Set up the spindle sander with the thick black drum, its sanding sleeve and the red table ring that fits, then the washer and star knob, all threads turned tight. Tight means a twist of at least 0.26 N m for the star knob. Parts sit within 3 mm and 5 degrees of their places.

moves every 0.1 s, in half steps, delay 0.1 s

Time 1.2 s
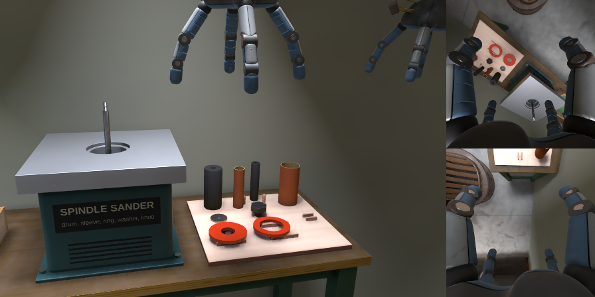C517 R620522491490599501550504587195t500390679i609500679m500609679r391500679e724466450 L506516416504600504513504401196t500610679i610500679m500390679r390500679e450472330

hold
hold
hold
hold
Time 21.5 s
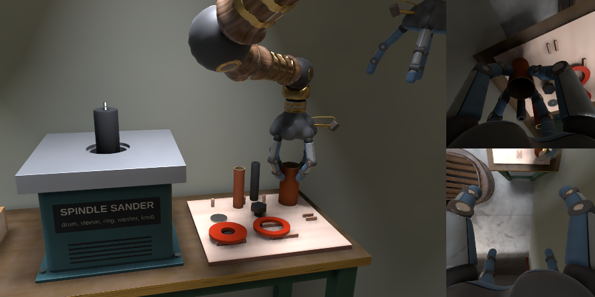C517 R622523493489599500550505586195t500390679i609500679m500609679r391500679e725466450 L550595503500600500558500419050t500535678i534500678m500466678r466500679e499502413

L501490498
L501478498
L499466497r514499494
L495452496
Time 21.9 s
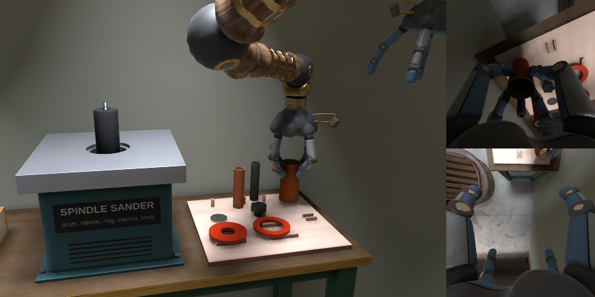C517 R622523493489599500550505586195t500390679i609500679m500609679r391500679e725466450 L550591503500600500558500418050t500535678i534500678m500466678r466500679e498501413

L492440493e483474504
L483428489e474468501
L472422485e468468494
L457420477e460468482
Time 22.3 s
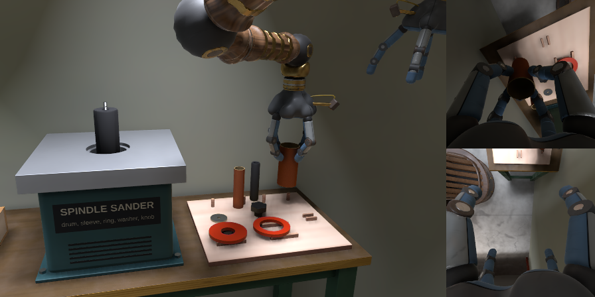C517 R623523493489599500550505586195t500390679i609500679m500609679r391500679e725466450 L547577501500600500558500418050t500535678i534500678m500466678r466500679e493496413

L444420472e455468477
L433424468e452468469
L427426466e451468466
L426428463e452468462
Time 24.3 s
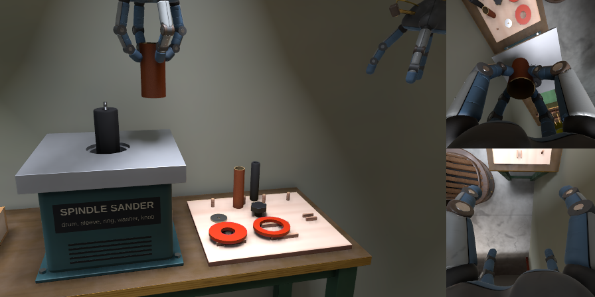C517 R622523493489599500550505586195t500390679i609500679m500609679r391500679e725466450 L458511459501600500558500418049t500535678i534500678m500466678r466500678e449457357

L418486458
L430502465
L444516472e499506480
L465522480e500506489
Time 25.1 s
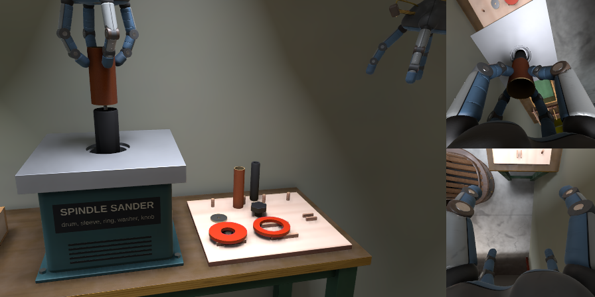C517 R622523493489599500550505586195t500390679i609500679m500609679r391500679e725466450 L436514449501600500558499419049t500535678i534500678m500466678r466501678e448457346

hold
hold
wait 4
L505496498r513499494
hold
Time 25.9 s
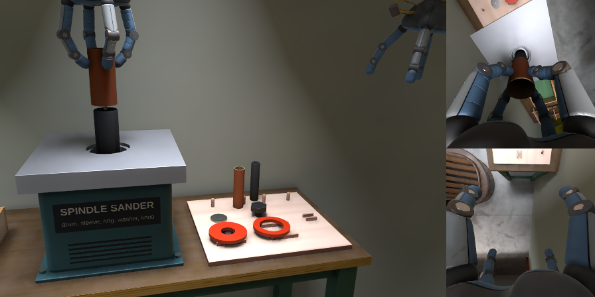C517 R622523493489599500550505586195t500390679i609500679m500609679r391500679e725466450 L436514449500600500558499419049t500535678i534500678m500466678r466500678e448457346

hold
hold
L503506499
L503514499501500498500
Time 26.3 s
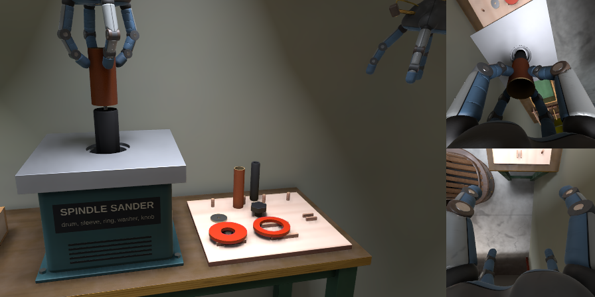C517 R622523493489599500550505586195t500390679i609500679m500609679r391500679e725466450 L436515449500600500558500419049t500535678i534500678m500466678r466500678e448458346

L503514499
L503514497
L503520497
L503528497
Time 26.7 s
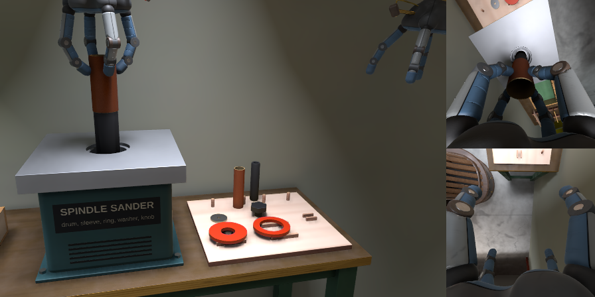C517 R622523493489599500550505586195t500390679i609500679m500609679r391500679e725466450 L437518449501600500558499419049t500534678i534500678m500466678r466500678e448460346

L503544497
L503552499e503522508
L503566499e505530508
L503576499e508540507
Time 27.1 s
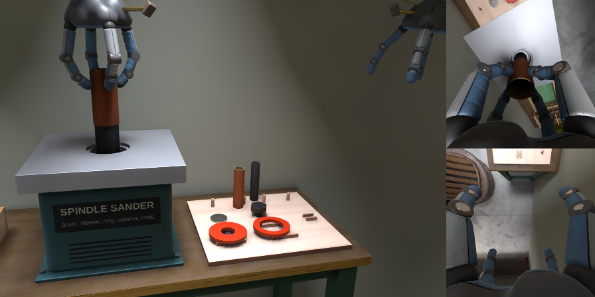C517 R622523493489599500550505586195t500390679i609500679m500609679r391500679e725466450 L436527449501600500558499419049t500534678i534500678m500466678r466500678e449464346

L503582499e509542510
L503578497500500500500e509540510
L503562497e508532507
L503542499
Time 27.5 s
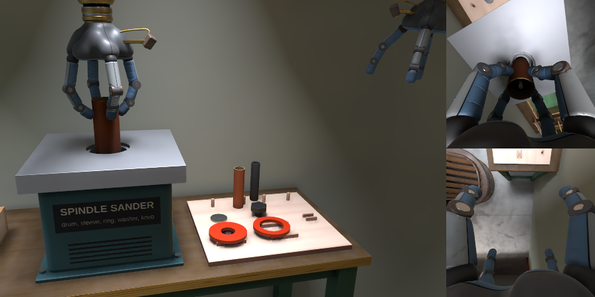C517 R622523493489599500550505586195t500390679i609500679m500609679r391500679e725466450 L437543449502600499558498419049t500534678i534500678m500466678r466500678e450471346

L503528497
L503522497
hold
L503512499
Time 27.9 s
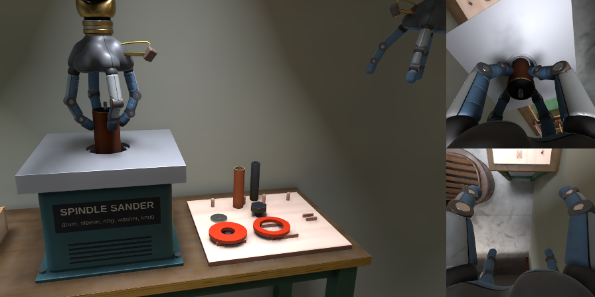C517 R623523493489599501550505586195t500390679i609500679m500609679r391500679e725466450 L437547449501600500558499419049t500535678i534500678m500466678r466500678e451475346

R500500500
hold
hold
L503506499t500493498i490500496m500511496r510500497
L503500499t500498499i496500499m500504499r504500499
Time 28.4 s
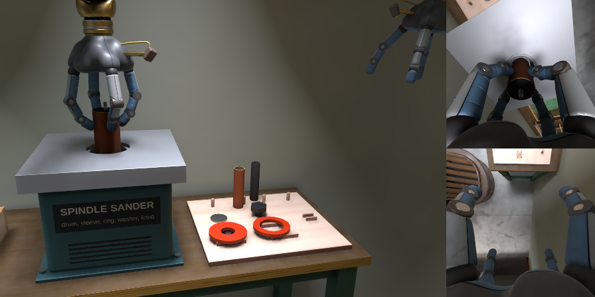C517 R622523493489599500550505586195t500390679i609500679m500609679r391500679e724466451 L436547449502600500558499419049t500535678i534500678m500466678r466500678e451475346

L503500497t500501500i501500500m500499500r499500500
hold
Lt500501500i502500500m500498500r498500500
Lt500499500i499500500m500501500r501500500
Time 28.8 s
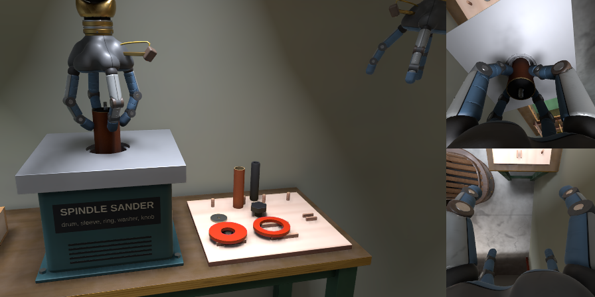C517 R622523493489599500550505586195t500390679i609500679m500609679r391500679e725466450 L436547449502600500558499419053t500537678i536500679m500465679r464500678e451475345

L504494500t500503500i502500500m500497500r497500500
L503488499t500510500i510500500m500489500r491500500
L503478499t500518500i516500500m500482500r483499500
L505466498t500516500i517500500m500483500r483499500
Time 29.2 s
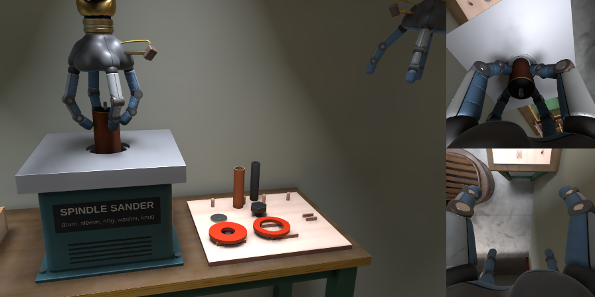C517 R622523493489599500550505586195t500390679i609500679m500609679r391500679e725466450 L437545449502600500558499419072t500546678i544500679m500455679r456500678e451474345

L511450498t500509500r489500500e495474509
L518438498e493468512
L532436501e495474513
L548446503500498500500e497480514
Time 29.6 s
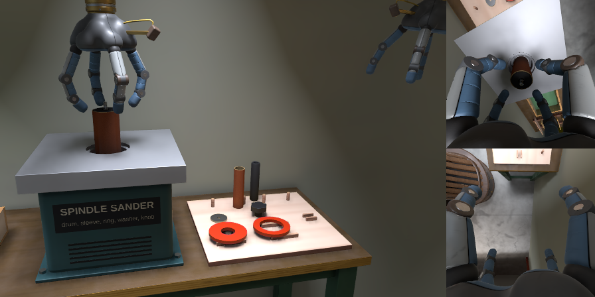C517 R622523493489599500550505586195t500390679i609500679m500609679r391500679e725466450 L439535449501600500558499419091t500555678i555500679m500445679r445500678e450469345

L563464503e499488515
L577484506e502500518
L588508506e505514521
L590524505500498500500
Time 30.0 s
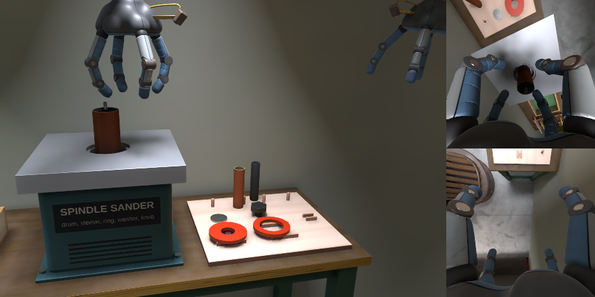C517 R622523493489599500550505586195t500390679i609500679m500609679r391500679e725466450 L454529451501600500559500419091t500555678i555500679m500444679r445500678e449467346

L590536506
L590546506
L588552506e515538529
L584556504501498498500e515536529
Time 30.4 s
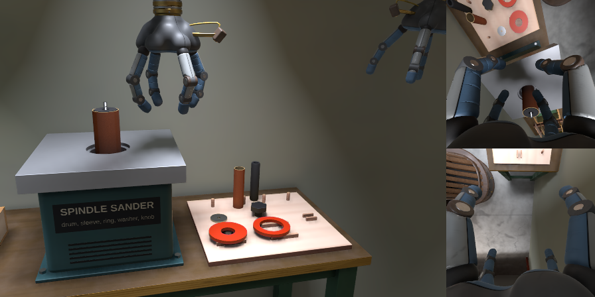C517 R622523493489599500550505586195t500390679i609500679m500609679r391500679e725466450 L473538453500600500560500420091t500555678i555500679m500444679r445500678e451474350

L581558505
L581562505500498500500
L578562504
L578564504e524542533
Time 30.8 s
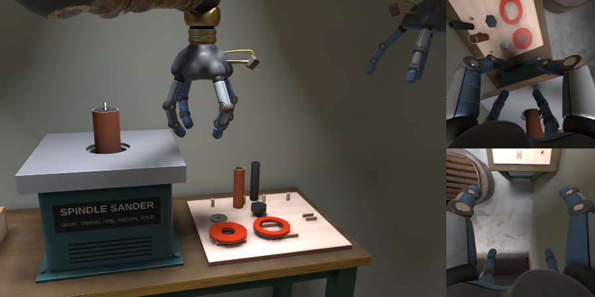C517 R622523493489599500550505586195t500390679i609500679m500609679r391500679e725466450 L493554455500600500561500421092t500555678i555500679m500444679r445500678e456486357

L576566503e526540533
L573568504500498500500e528544534
L571570504e530546533
L571570504e533546532
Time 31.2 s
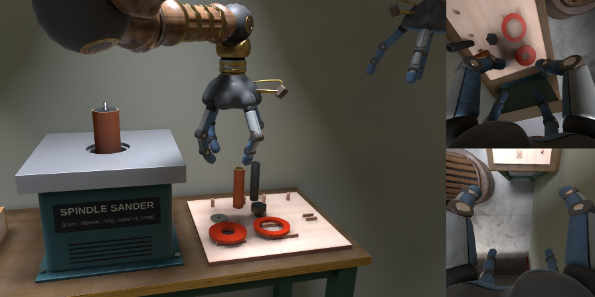C517 R622523493489599500550505586195t500390679i609500679m500609679r391500679e725466450 L507568456500600499562499421092t500555678i555500679m500444679r445500678e460492362

L569572505e535546531
L565574504502498501500e536546529
L561576502e538546525
L557574503e538544523
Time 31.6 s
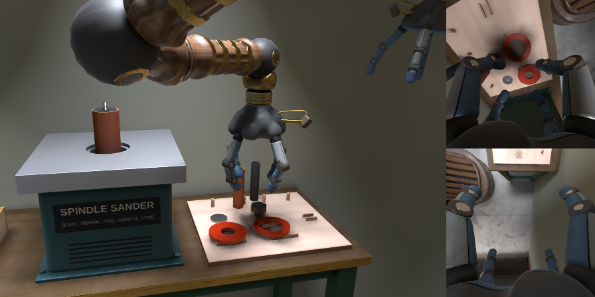C517 R622523493489599500550505586195t500390679i609500679m500609679r391500679e725466451 L522585458500600499563499422092t500555678i555500679m500444679r445500678e467502368

L548568503e535538520
L538562502502498501500e530532516
L526548499
L515532499
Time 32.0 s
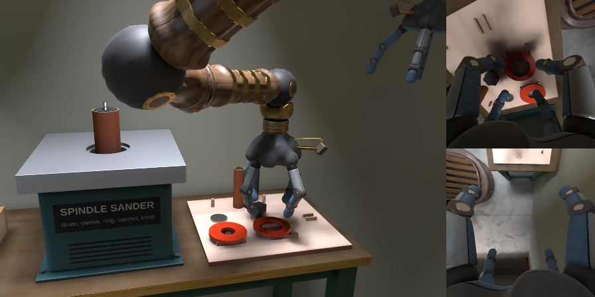C517 R622523493489599500550505586195t500390679i609500679m500609679r391500679e725466451 L532601459500600500563500423092t500555678i555500679m500444679r445500678e476512373

L507518498
L503508497
hold
hold
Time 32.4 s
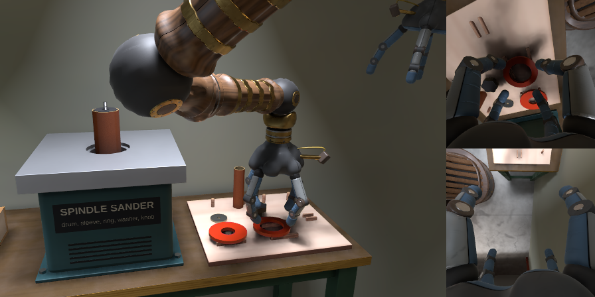C517 R622523493489599500550505586195t500390679i609500679m500609679r391500679e725466450 L533604459500600500563500423092t500555678i555500679m500444679r445500678e477514373

L503498499
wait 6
L499500497
hold
hold
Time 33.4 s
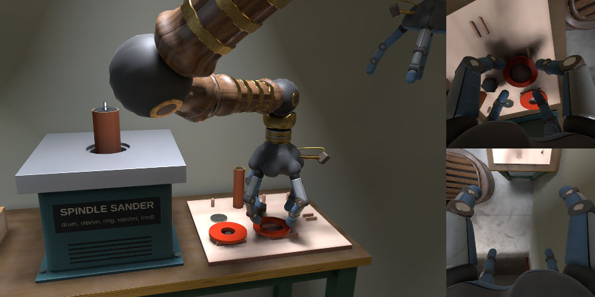C517 R622523493489599500550505586195t500390679i609500679m500609679r391500679e725466450 L533604459500600500563500423092t500555678i555500679m500444679r445500678e477514372

hold
L501504498
L501512498
L501518498
L501522498
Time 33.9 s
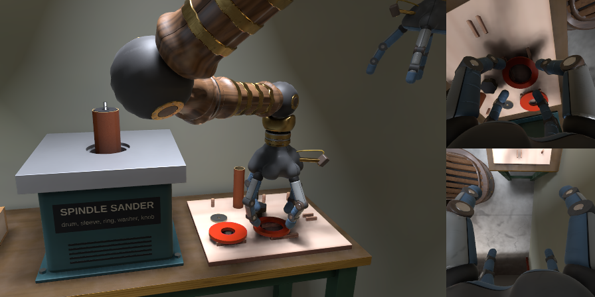C517 R622523493489599500550505586195t500390679i609500679m500609679r391500679e725466450 L532606459500600500563500423092t500555678i555500679m500444679r445500678e477514372

L501518498
L501510498
hold
hold
